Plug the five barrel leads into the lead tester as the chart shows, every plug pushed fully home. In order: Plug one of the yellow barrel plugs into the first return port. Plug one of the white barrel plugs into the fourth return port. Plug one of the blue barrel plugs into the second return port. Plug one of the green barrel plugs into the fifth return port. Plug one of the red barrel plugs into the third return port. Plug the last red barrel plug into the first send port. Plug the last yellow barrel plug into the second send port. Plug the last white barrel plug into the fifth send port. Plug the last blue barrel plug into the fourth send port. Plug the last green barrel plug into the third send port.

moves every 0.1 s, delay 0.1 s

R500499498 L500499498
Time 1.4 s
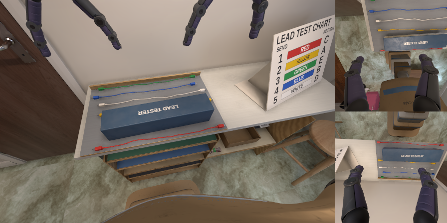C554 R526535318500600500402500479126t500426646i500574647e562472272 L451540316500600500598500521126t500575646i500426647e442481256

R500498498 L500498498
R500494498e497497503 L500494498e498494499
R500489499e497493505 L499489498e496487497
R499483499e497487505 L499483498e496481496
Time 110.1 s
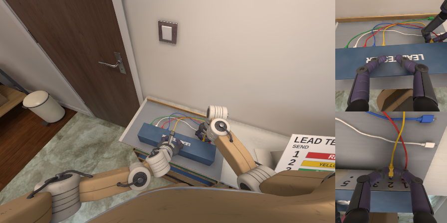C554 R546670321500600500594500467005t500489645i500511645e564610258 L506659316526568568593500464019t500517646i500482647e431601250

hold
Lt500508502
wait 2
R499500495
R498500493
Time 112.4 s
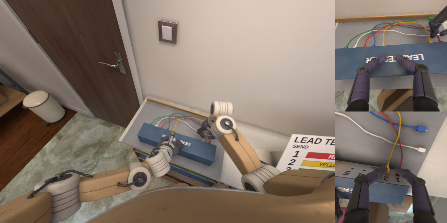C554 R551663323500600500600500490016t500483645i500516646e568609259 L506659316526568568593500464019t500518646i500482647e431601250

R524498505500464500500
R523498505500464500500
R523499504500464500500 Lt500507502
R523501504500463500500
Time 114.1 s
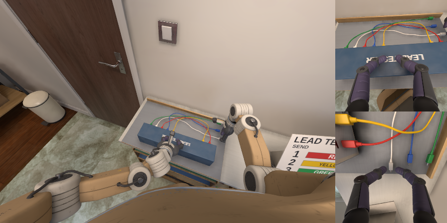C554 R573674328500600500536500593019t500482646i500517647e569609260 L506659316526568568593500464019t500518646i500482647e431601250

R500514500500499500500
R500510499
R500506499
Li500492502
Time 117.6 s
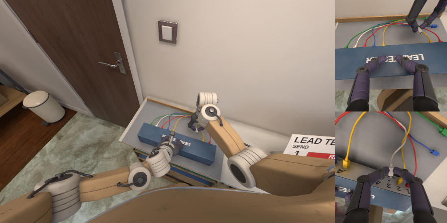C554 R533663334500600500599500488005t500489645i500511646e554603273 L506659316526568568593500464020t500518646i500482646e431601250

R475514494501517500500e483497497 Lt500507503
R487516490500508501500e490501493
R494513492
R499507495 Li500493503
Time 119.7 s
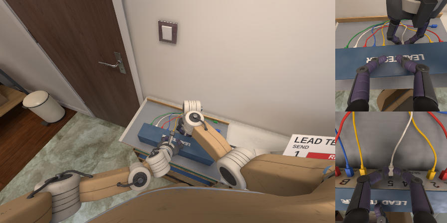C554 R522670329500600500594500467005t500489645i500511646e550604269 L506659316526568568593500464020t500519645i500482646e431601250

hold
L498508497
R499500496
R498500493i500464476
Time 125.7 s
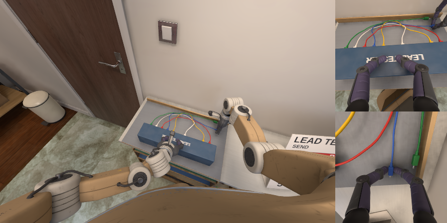C554 R572679342501600500545500589009t500486647i500513647e570603276 L506659316526568568593500464020t500518646i500482647e431601250

Rt500506497i500491496
Rt500516492i500477488
Rt500525486i500466478
Rt500526485i500464476
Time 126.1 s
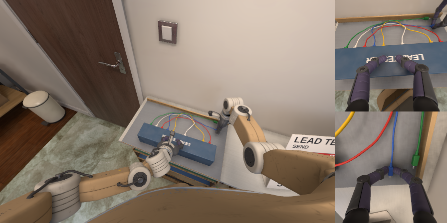C554 R572680342501600500545500589005t500488646i500510646e570603276 L506659316526568568593500464020t500518646i500482647e431601250

hold
Rt500525486
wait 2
R500497499
R500486499500501500500
R498472499500503500500
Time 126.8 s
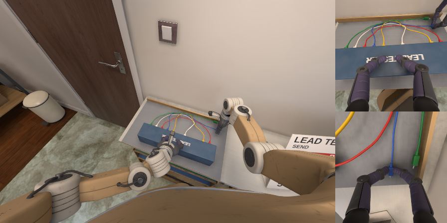C554 R572679342501600500545500589005t500489645i500510646e570603276 L506659316526568568593500464020t500518646i500482647e431601250

R490467497500511500500 Li500493502
R483469495500522500500
R475476493500531500500
R471482492500537500500
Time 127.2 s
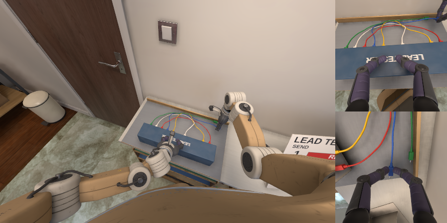C554 R568667341500600501563499578005t500489645i500510646e567605272 L506659316526568568593500464020t500518646i500482646e431601250

R467487491500539500500
R464490491499539500500
R460495490499539501500
R457499490500540500500 Lt500507503
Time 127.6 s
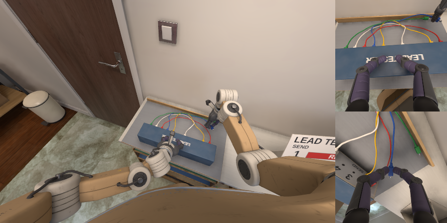C554 R554662337500600500594500533005t500489645i500510646e563605270 L506659316526568568593500464020t500518646i500482646e431601250

R455501489500540500500
R457502488500538500500 Li500494503
R465508487500530500500
R475515486500520500500
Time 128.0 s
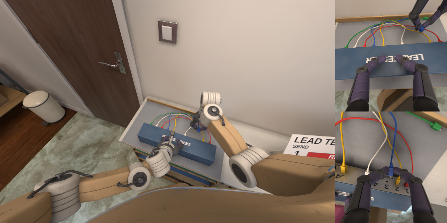C554 R536663333500600500598500479005t500489645i500510646e557605270 L506659316526568568593500464020t500518646i500482647e431601250

R486516488500509501500
R494513491500503501500
R498507494
R500502498
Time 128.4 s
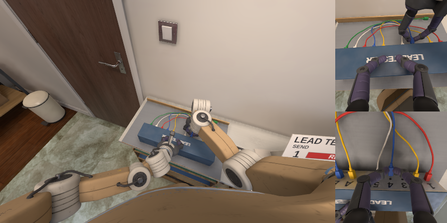C554 R531670328500600500594500466005t500489645i500510646e554605268 L506659316526568568593500464019t500518646i500482647e431601250

Lt500506502
hold
hold
Li500493502
Lt500506501
R501499499
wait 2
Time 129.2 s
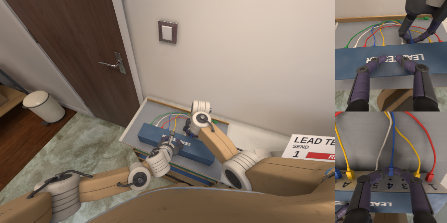C554 R531670328500600500594500467005t500489645i500510646e554605267 L506659316526568568593500464020t500518646i500482646e431601250

Li500493502
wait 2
R499499498
R498500496
R497500493
R497499491
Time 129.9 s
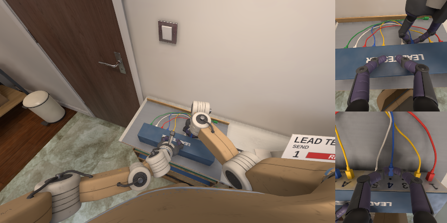C554 R531670327500600500594500467005t500489645i500510646e554606266 L506659316526568568593500464020t500518645i500482646e431601250

hold
R499500496
R499500497 Li500494503
Lt500506503
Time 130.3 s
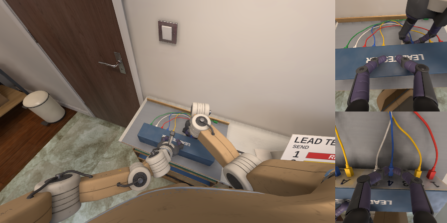C554 R530670326500600500594500467005t500489645i500510646e554606265 L506659316526569568593500464020t500518645i500482646e431601250

hold
R498500495
R498500492 Lt500506502
R497501490
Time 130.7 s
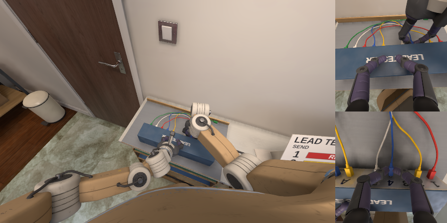C554 R530670325500600501594500467005t500489645i500510646e555606265 L506659316526569568593500464020t500518646i500482647e431601250

R496502489
hold
hold
hold
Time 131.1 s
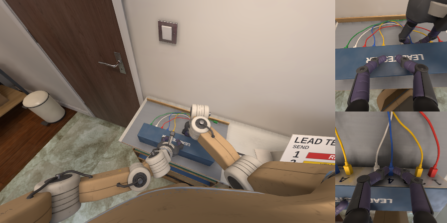C554 R530670324500600501594500466005t500489645i500510646e555607264 L506659315526569568593500464020t500518646i500482647e431601250

R499500496t500519491i500471484
R500499498t500507498i500489496
R500499498t500499500i500501500
R500497499t500497500i500503500
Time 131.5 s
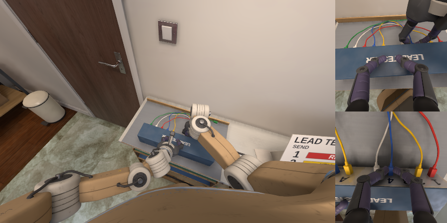C554 R530670324500600500594500467007t500487646i500511647e555607264 L506659316526568568593500464020t500518646i500482647e431601250

R503490503500500499500t500496499i500505499
R508481510501500499500t500495500i500506500
R519480516504500499500
R529484520507501498500t500498500
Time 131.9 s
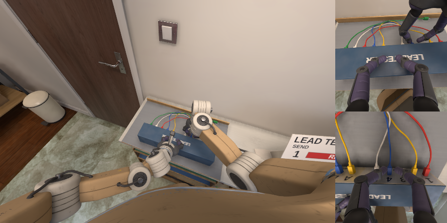C554 R534665328501600503594500467018t500482646i500517646e559606267 L506659316526568568593500464019t500518646i500482647e431601250

R538491521509501496500i500501500 Li500494502
R543495523510501496500
R544498523511500496500
R544500523511501496500
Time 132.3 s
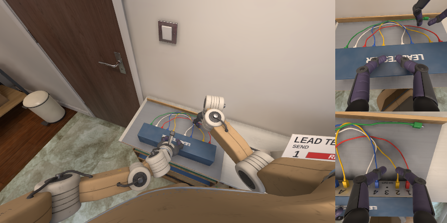C554 R550662338506599516594500466020t500481645i500518646e565607267 L506659316526568568593500464020t500518646i500482647e431601250

R542506522511501495500e507502493
R539512523510501495500e502502495 Lt500507502
R532517521509500496500e497501498
R525519518508500497500 Li500495502
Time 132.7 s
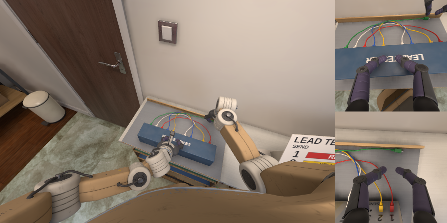C554 R566667348511595528594499465020t500481645i500518646e566607266 L506659316526568568593500464020t500518646i500482647e431601250

R517515512506500498500
R510509507504500499500
R504504503503500499500
hold
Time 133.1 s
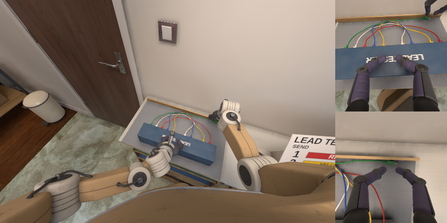C554 R571672352513593534593500464020t500481645i500518646e565607266 L506659316526568568593500464020t500518646i500482647e431601250

hold
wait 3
R499499499
R498499499
hold
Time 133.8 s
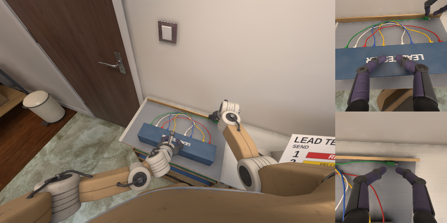C554 R571672352513593535593500464020t500481645i500518646e565607266 L506659316526568568593500464020t500518646i500482647e431601250

hold
hold
R501503501499502501500t500496500i500505500
R501507503498503501500
R501510504498503501500i500504500
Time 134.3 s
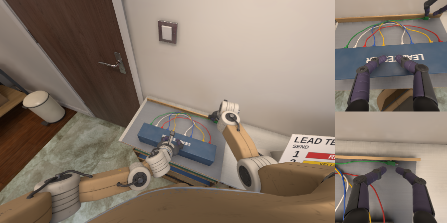C554 R571673353513593533593500463024t500479645i500520646e564606268 L506659316526568568593500464020t500518646i500482647e431601250

R501511504499503500500
R501509503
R501505501
hold
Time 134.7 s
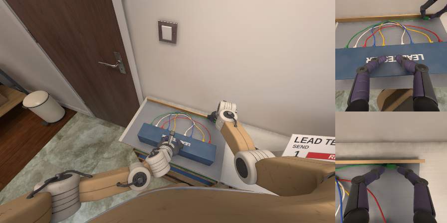C554 R571677354514594532592500460028t500477645i500523646e563605271 L506659316526568568593500464020t500518646i500482647e431601250

hold
hold
R500499499t500504500i500495500
R501499499
hold
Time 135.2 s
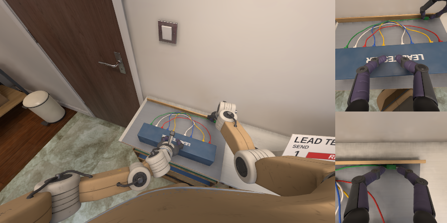C554 R572678354514594532592500460023t500480646i500520647e563605271 L506659316526568568593500464020t500518646i500482647e431601250

Rt500504501i500501500
Rt500502500i500496499
Rt500504498i500492497
Rt500504498i500490497
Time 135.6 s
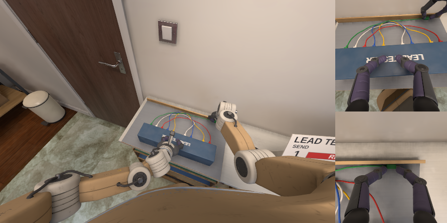C554 R572678354514594532592500460018t500483646i500517646e563605271 L506659316526568568593500464020t500518646i500482647e431601250

hold
hold
Rt500503499i500495499
R499499498t500504499i500494498
R498499495t500504499i500493498
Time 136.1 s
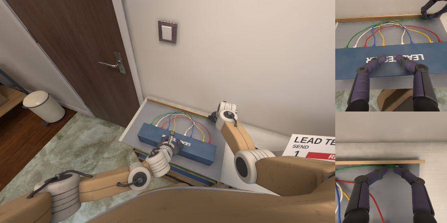C554 R572678354514594532592500460010t500486644i500513645e563605271 L506659316526568568593500464020t500518646i500482647e431601250

R496499492t500504499i500492497
R495499489
R494499487
R493499485
